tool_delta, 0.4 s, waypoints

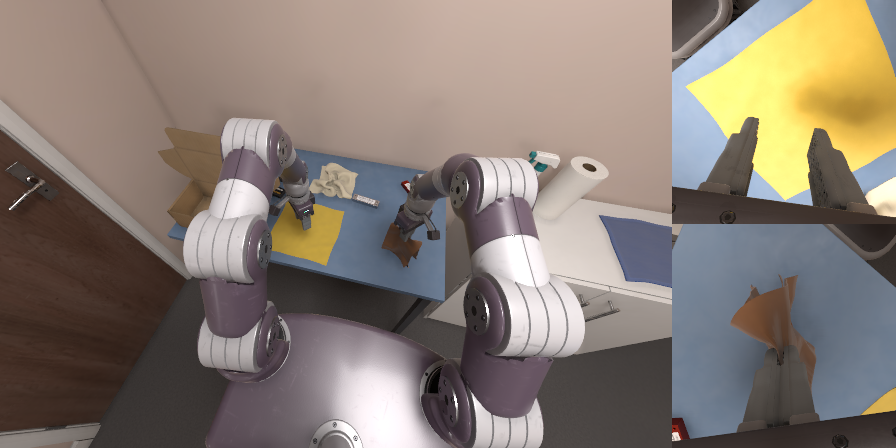R 222 693 431, 0 100 0, -85 -1 -52, 3. L -112 709 501, 0 100 0, -51 0 86, 44. Base. Camera 1633, 0 82 57, 100 0 0

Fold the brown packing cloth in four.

R514467497499500464499 L500500500500500500500 B500500500
